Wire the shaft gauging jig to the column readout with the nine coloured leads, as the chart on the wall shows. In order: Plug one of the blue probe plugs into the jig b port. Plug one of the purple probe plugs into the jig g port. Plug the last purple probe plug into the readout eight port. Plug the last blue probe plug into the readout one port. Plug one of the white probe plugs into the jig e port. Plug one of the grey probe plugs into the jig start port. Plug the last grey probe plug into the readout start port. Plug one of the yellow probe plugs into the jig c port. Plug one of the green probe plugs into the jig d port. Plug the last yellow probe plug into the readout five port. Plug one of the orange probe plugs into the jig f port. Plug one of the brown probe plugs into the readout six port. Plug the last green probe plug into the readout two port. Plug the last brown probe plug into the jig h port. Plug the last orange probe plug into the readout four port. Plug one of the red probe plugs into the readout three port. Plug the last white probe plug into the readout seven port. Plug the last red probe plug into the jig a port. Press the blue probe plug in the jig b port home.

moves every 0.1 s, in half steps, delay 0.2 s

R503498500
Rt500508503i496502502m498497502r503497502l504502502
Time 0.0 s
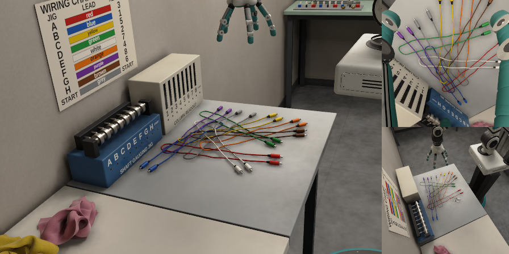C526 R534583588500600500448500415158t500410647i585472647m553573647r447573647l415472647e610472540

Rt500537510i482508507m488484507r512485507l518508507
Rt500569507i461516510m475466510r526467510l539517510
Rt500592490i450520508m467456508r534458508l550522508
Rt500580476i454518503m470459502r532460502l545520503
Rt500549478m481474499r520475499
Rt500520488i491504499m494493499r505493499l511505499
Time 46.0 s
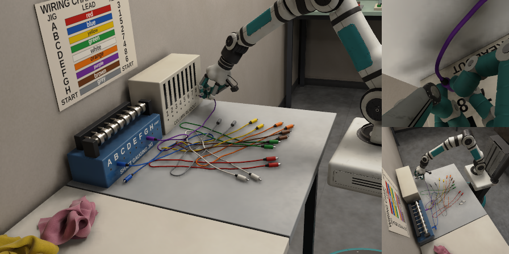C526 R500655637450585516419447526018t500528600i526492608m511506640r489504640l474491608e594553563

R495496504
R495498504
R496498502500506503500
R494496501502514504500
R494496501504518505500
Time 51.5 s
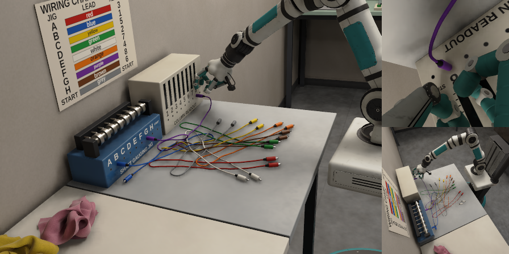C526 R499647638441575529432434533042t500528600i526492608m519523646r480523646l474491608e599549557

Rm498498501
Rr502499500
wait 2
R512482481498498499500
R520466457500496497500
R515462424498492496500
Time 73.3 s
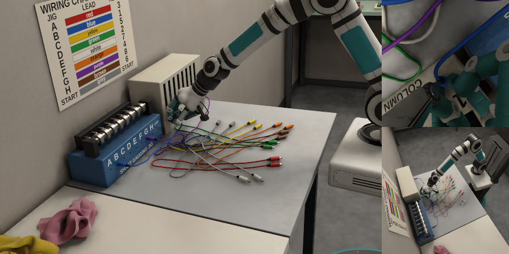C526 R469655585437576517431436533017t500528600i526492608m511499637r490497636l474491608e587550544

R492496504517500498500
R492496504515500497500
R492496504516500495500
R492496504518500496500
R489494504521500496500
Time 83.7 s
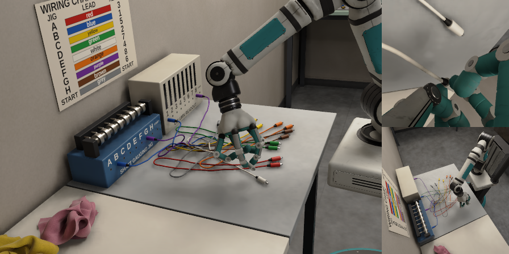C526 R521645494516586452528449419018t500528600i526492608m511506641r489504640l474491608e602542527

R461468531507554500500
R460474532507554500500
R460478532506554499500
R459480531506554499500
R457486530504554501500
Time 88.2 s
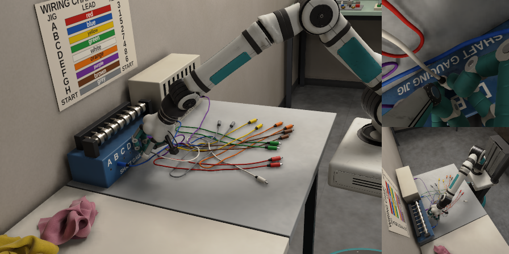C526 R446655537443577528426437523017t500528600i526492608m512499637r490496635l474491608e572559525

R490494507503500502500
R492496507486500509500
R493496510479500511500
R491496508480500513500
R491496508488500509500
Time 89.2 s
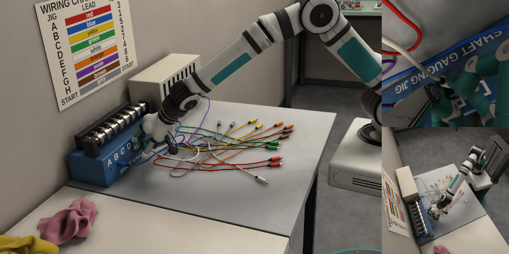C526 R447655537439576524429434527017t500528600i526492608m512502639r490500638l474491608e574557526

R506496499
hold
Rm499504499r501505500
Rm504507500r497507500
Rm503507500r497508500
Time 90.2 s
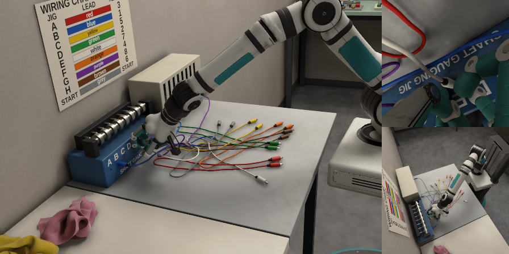C526 R447654537439575524430434527032t500528600i526492608m516517641r485515641l474491608e575557526

Rm498501503r504501503
Rm499500502r506502502
Rr506502502
Rr503505503
Rr498507503
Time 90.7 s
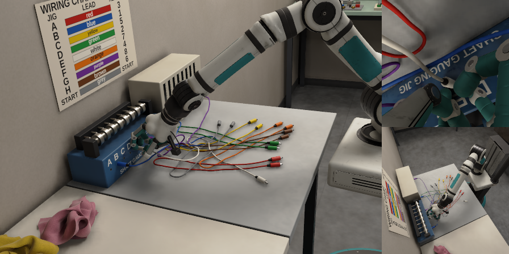C526 R448654537439575524430434527033t500528600i526492608m515520646r489518645l474491608e575557526

R504496501r493508503
R515476504500506497500r490507502
R531456509498514496500r489504500
R555454524498528496500r492500498
R573466543496544495500r501497498
R579478555495552494500r506497499
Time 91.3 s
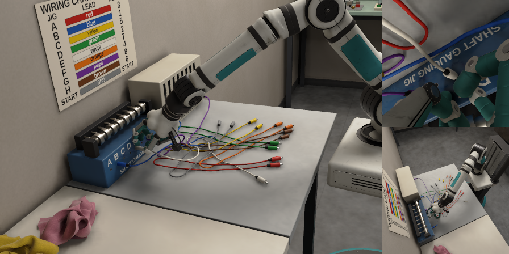C526 R452649538442577528431436533039t500528600i526492608m515520646r480524648l474491608e580553525

R580490564495554494500
R579498568496554495500
R579502571496552495500r502499500
R578504572496552495500
R577508574496552495500
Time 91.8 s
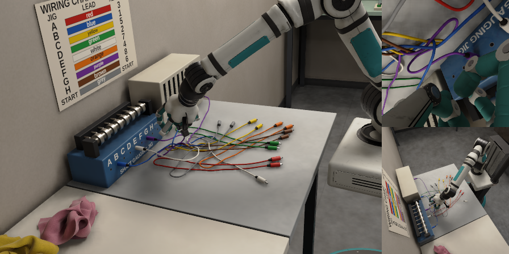C526 R473645554463580547451440564036t500528600i526492608m515520646r485521646l474491608e588548527

R577512574495552496500
R576514575494550498500
R574518577494550498500
R573524573494550498500
R564534564494546498500
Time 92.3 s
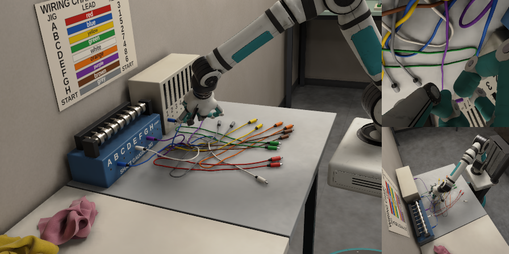C526 R495649574490584554485445582035t500528600i526492608m515520646r485520646l474491608e590547532

R553538553496538499500
R535540537497522500500
R519534517497506500500
R511520506
hold
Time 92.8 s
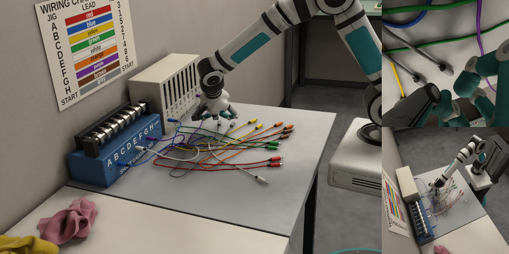C526 R508659588507586550512450585036t500528600i526492608m515520646r485520646l474491608e587549537

R502498501500500500500
hold
R502500501
R502510501
R500520500
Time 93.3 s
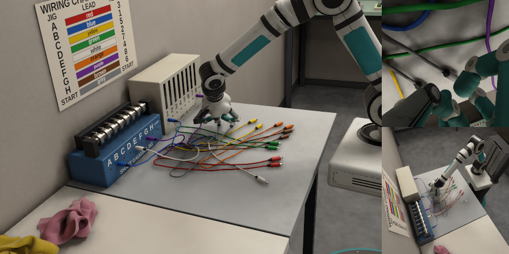C526 R509660588507586550512450586035t500528600i526492608m515520646r485520646l474491608e587549538

R500520500
R503514500
R504508501
hold
R502498501
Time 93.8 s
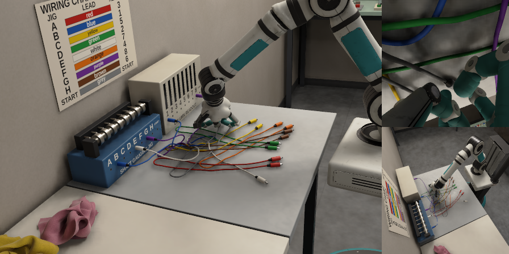C526 R509665588508586550512450586036t500528600i526492608m515520646r485520646l474491608e584551538

hold
Rm495494500r505493500
Rm492490496r507490497
Rm490487491r510486492
Rm490487491r510487491
Rm488489490r512489490
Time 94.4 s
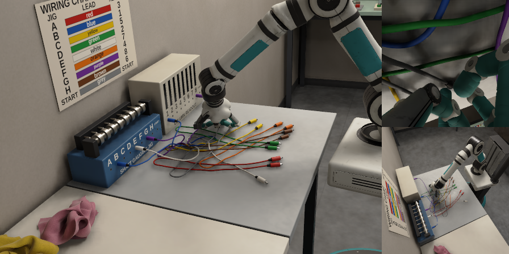C526 R509665588507586550512450586027t500528600i526492608m512514646r488515646l474491608e584551538

Rm485492490r515492490
Rm482494489r518494489
Rm482496490r518496490
Rm482497491
hold
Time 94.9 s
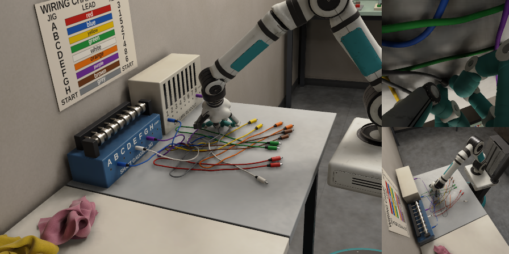C526 R509665588507586550512450586019t500528600i526492608m511505641r489505641l474491608e584551538

hold
R505490514502494501500
R507482530503488500500
R512476547504482501500
R513474558507476500500
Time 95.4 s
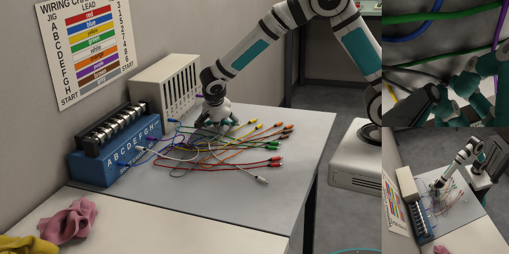C526 R509664590506586551509449586019t500528600i526492608m511505641r489505641l474491608e585550538

R514476564507474500500
R511474561507474500500
R505462536504482501500
R498446506502490501500
R489430481500486500500
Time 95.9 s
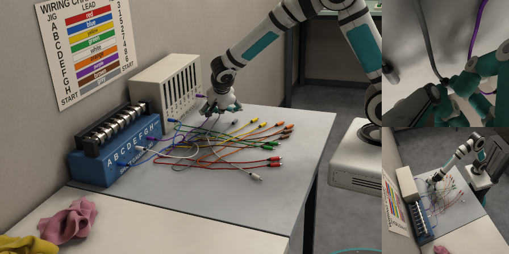C526 R511658605494583555491444583018t500528600i526492608m511506641r489505640l474491608e592547541

R477418465498476499500
R465424453497466500500
R457440444497462500500
R450458437497460498500
R445472433497458498500
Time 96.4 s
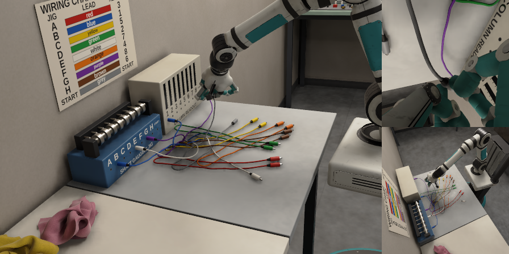C526 R503638596480584551470445578019t500528600i526492608m511505641r489505640l474491608e603542536

R443488433497458500500
R443502433497458500500
R441516435497458500500
R441528439496460499500
R440542444497462498500
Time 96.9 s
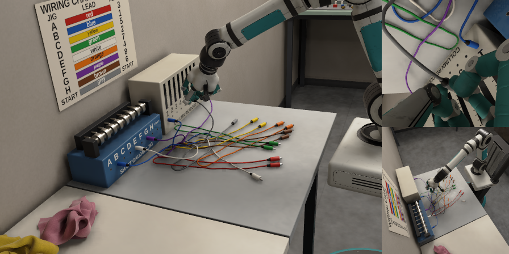C526 R486636577464585538441448561018t500528600i526492608m511505641r489505641l474491608e601543534

R442554451498464499500
R448560463497472500500
R457558477497480500500
R466546492500488500500
R476530502500496500500
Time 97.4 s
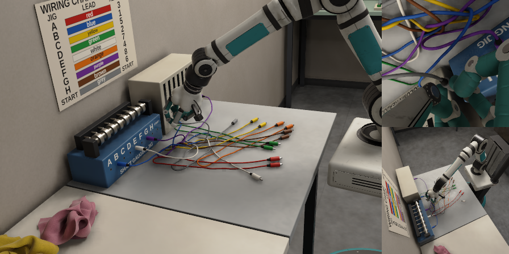C526 R470651565457587525425450543019t500528600i526492608m511505641r489505641l474491608e587549535

R488512503
hold
hold
R503498502
hold
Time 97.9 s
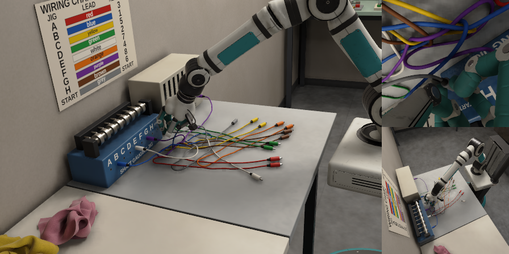C526 R466655565456587524424450541019t500528600i526492608m511505641r489505641l474491608e582552535

hold
R503496502501486506500
R503496502501476508500
R502496504501482506500
R498498503
R495500504
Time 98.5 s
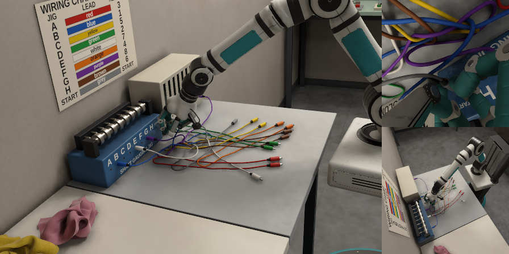C526 R466655565451585520422447533018t500528600i526492608m511505641r489505641l474491608e584551536

R495500504
R496498505
R495496506499500502500
R492496507496502509500
R490496507489504517500
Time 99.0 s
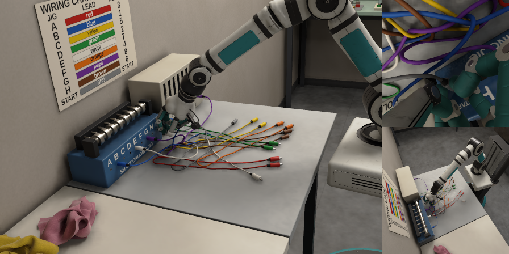C526 R464655566451585519421447532018t500528600i526492608m511505641r489505640l474491608e583552537

R490494507486504522500
R486494509485502523500
R488496509495502516500
R492496507509500504500
R493496502517500498500
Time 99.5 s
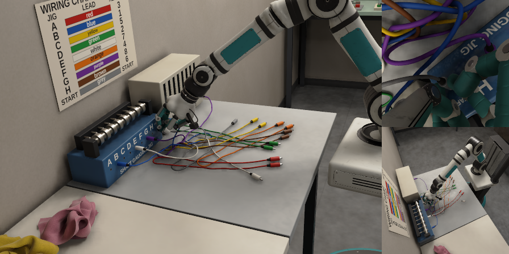C526 R462655568438578513431439539017t500528600i526492608m511500637r489499637l474491608e584551539

R490496503518500496500
R490496503522500494500
R490496503526500492500
R490494503528500493500
R489494504526500495500
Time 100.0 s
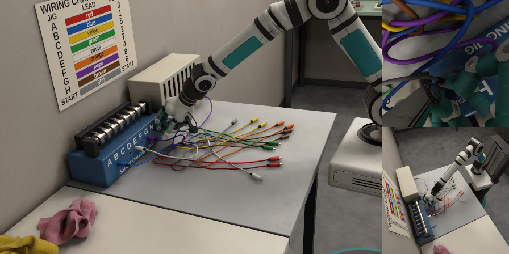C526 R461655568443578527427437527017t500528600i526492608m511499636r489498636l474491608e582552536

R489496504
R489496504496500505500
R492496507483500509500
R494496508477500513500
R491496508481500511500
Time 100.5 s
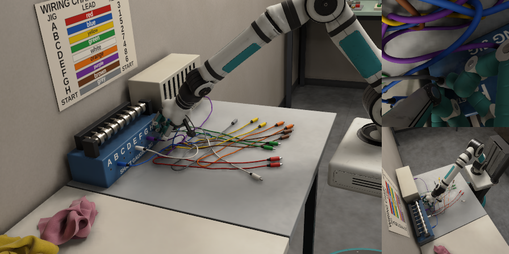C526 R460655568443576531427436524017t500528600i526492608m511498636r489497636l474491608e581553535

hold
R499496502
R512498494
R519498492
hold
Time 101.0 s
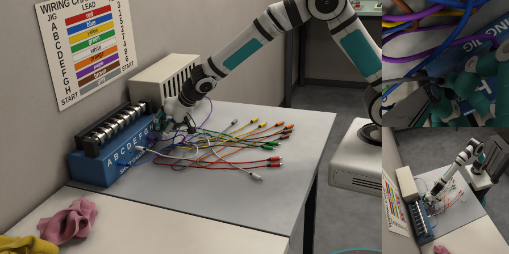C526 R461654568440576525430435529017t500528600i526492608m511500638r489499637l474491608e583552536

R507496498
R506496499
hold
Rm504507500r496507500
Rm503508500r497508500
Rm502508500r498509500
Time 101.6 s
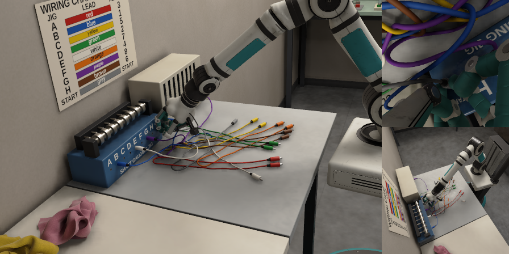C526 R462655567440576525430435529019t500528600i526492608m511505640r489504640l474491608e584551536

Rm503508499r498508500
Rm504510504r495511505
Rm502507505r498507505
Rm499502504r500503504
Rm498501503r503501503
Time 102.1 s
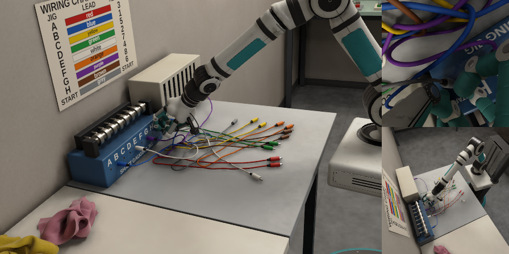C526 R462654567439575525430434529032t500528600i526492608m515517641r485516641l474491608e584551536

Rm499501502r505502502
Rr506503502
Rr504505503
Rr500508504
Rr495509504
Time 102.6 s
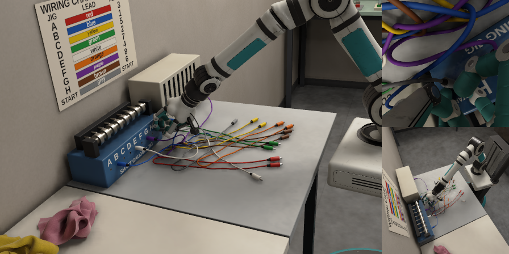C526 R462654567439575525430434529033t500528600i526492608m515520646r490518646l474491608e584551536

R507488500498502499500r490510503
R520466497498508493500r490505500
R537452501494522488500r490502499
R556456505489544484500r497498497
R567468514489558484500r503497499
R570480521488564486500m500500501r506497500
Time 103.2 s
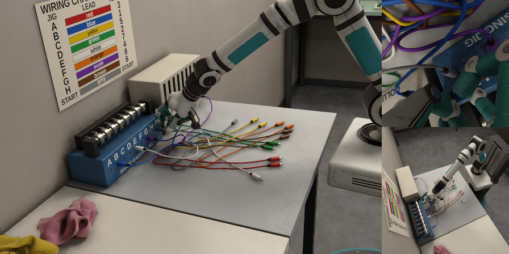C526 R466649567445579528430438536039t500528600i526492608m515520646r480524648l474491608e588548535

R572490525489566489500
R572496527490566490500r504498500
R574500531492566494500
R574504534492566497500
R575510537495566496500
